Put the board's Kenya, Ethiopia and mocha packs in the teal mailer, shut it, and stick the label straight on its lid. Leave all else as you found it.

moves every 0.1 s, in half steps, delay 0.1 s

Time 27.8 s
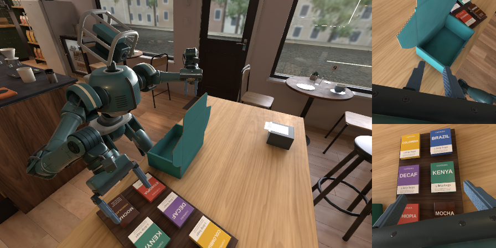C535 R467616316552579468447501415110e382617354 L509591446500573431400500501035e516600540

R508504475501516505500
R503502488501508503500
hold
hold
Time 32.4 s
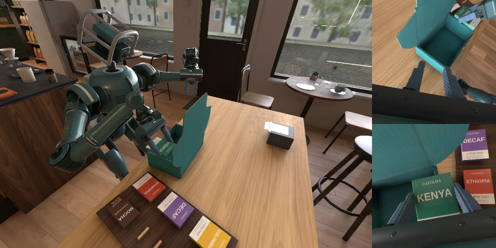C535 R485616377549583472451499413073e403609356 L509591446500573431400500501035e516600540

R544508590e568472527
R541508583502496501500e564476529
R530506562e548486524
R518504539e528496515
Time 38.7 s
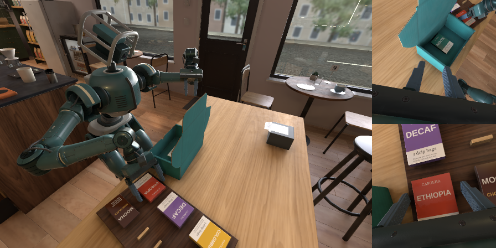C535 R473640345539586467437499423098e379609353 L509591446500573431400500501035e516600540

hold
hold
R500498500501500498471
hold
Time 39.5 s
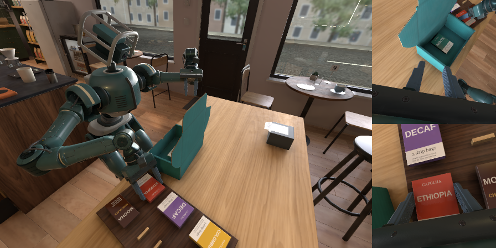C535 R474640345540586467437500423073e379610353 L509591446500573431400500501035e516600540

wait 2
R500488500
R500474500
R501452503
R500434507500498500500
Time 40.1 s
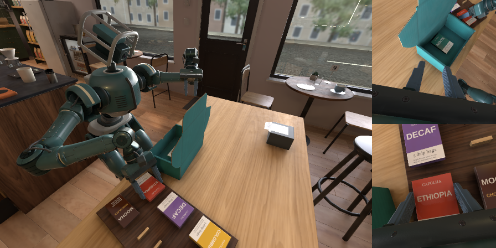C535 R474638344540586467437500423073e379609353 L509591446500573431400500501035e516600540

R502426532499492502500
R504430559499484502500
R514438578498480499500
R525446587498478496500
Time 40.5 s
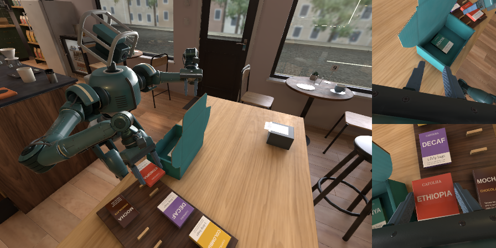C535 R474623351542586470442500419073e384605352 L509591446500573431400500501035e516600540

R541466590497478493500
R552484592497482493500
R555498591499490497500e577494516
R555506591501496498500
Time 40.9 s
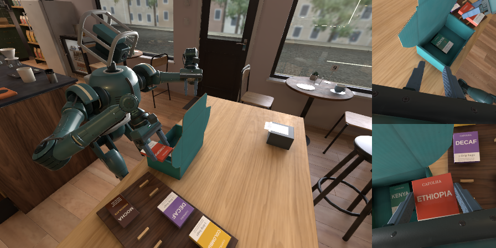C535 R482615371549583475454500411073e396603354 L509591446500573431400500501035e516600540

R552508592502498501500
R546508591502502504500
R536506576
R525504555501502503500
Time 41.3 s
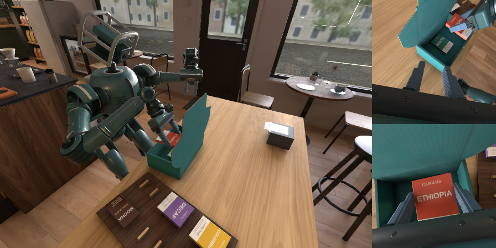C535 R493616390549584476455500410073e415602360 L509591446500573431400500501035e516601540

R512500526
R502500508
hold
hold
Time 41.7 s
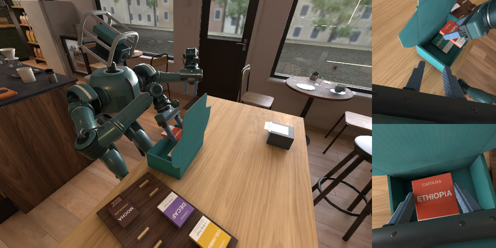C535 R497617398547585476455500411073e422601364 L509591446500573431400500501035e516601540

R504512498502500501500
R508528495
R510552492
R513570489
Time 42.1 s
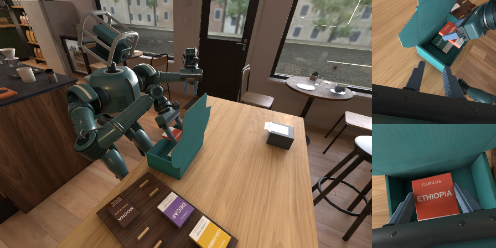C535 R498620397547585476455500411073e421603364 L509591446500573431400500501035e516601540

R515574490501500503500
R512568491
R509554494
R505540496
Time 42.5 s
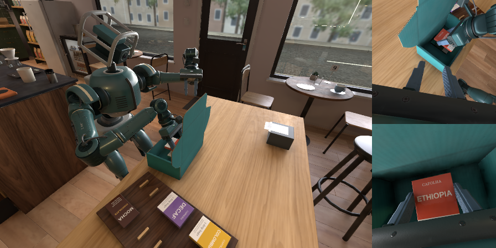C535 R500635395546586476455500411073e419610363 L509591446500573431400500501035e516601540

R501526498
R500514500500500500518
R500506500
hold
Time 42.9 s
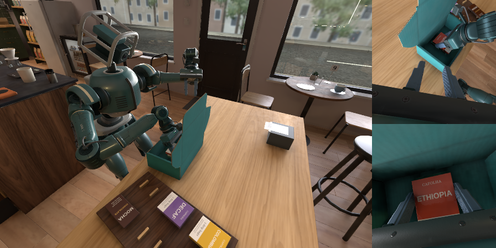C535 R501641395546586476454500411073e418613363 L509591446500573431400500501035e516601540

hold
hold
hold
R500486500
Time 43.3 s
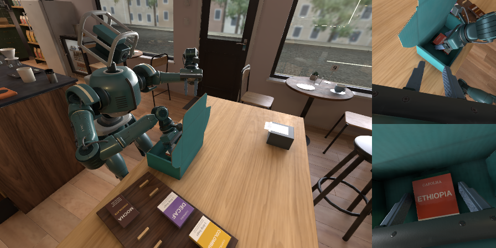C535 R501642395546586476455500411091e418613363 L509591446500573431400500501035e516601540

R499470502
R495448504
R488430504
R476422502
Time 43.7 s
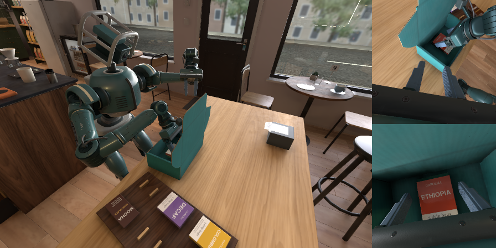C535 R500633395546586476455500411091e419610363 L509591446500573431400500501035e516601540

R465424493500502500503
R454446468500504500500
R444472443500506500500
R438490425500508500500
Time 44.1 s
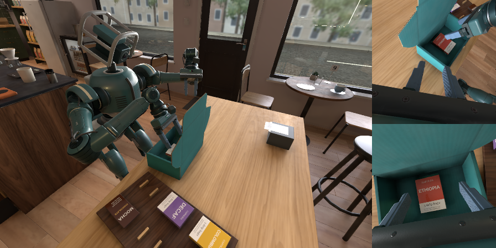C535 R492619391546586475453500412094e416603361 L509591446500573431400500501035e516601540

R434494420498508499505
R435496419498506499500
R435496419500506500500
R433496418500508500500
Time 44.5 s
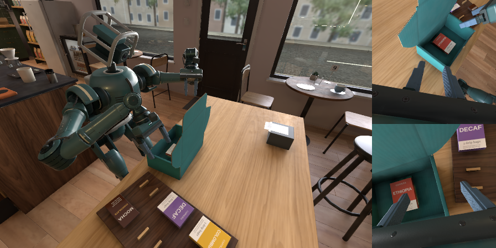C535 R479618376545585473449500414099e397604354 L509591446500573431400500501035e516601540

R435496419498508499505
R434496416498508499500
R433496418500508500500
R435496419500508500500
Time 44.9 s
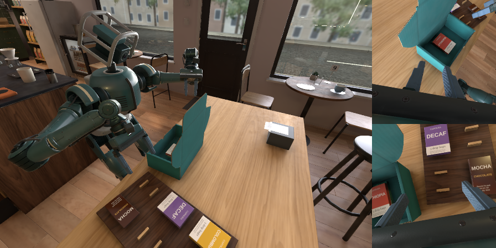C535 R463617355544585470443500418104e376603352 L509591446500573431400500501035e516601540

R435494419498508499505
R438496421498508499500
R443496428499508497500
R456498445
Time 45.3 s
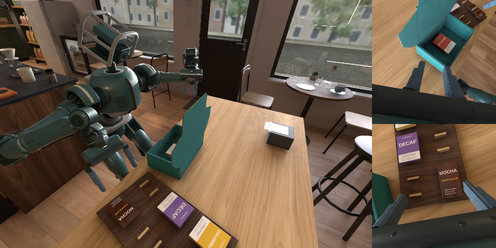C535 R449616338543584467439500421109e358601355 L509591446500573431400500501035e516601540

R471498466500504500500
R489498484
hold
R500500500
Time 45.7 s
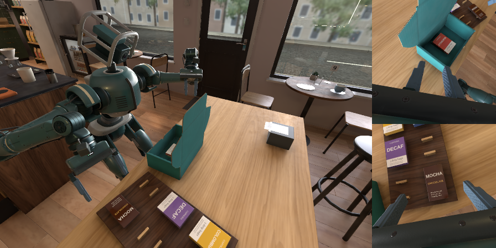C535 R443616332542584466437500422109e351599357 L509591446500573431400500501035e516601540

hold
R500502500500500500497
R505508496
R510518492500500500490
R521534485501500503500
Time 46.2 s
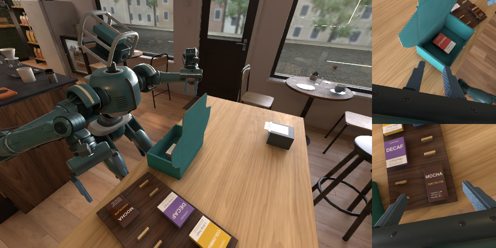C535 R444617331542584466437500422102e351599357 L509591446500573431400500501035e516601540

R530548478502500504488
R534558474
R533560473502502501495
R527556479e520508494
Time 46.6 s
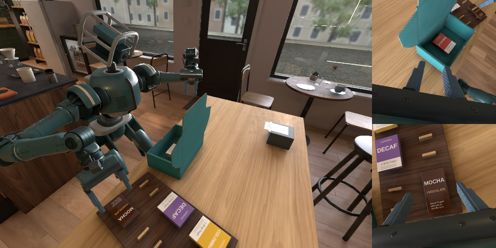C535 R450628326541585467437500422082e356602356 L509591446500573431400500501035e516601540

R520548486
R511538490500500500500
R506534494
R505524496
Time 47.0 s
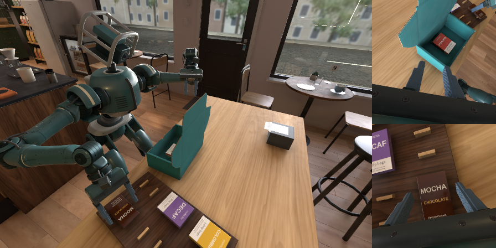C535 R454638323540586468437500423082e359604355 L509591446500573431400500501035e516601540

R504514498
hold
R500502500
R499500502500500500472
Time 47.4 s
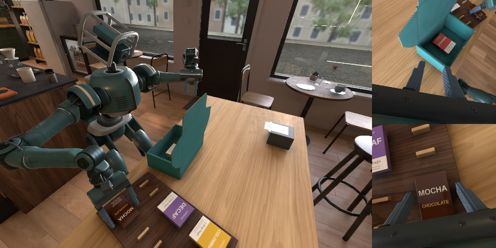C535 R455641323540586468437500423082e360605355 L509591446500573431400500501035e516601540

hold
R500500500
hold
hold
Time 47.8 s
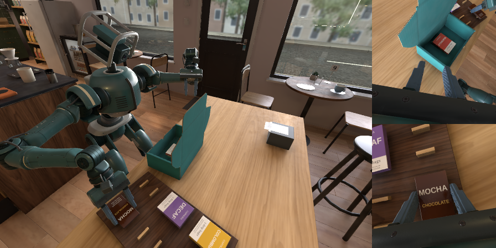C535 R455641323540586467437500423060e360605355 L509591446500573431400500501035e516601540

hold
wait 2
R500488500
R500472500
R504452505
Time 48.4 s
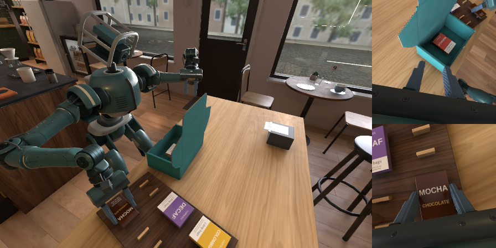C535 R455639323540586468437500423059e360605355 L509591446500573431400500501035e516601540

R508438514
R519442537500498500500
R535454563500496500500
R546464579499494502500
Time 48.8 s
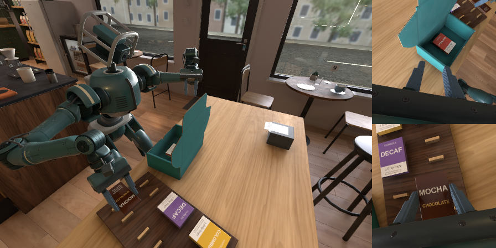C535 R458627329540586468437500422059e363604354 L509591446500573431400500501035e516601540

R550468588500494500500
R549470593500492500500
R551472594500490500500
R551474594500488500500
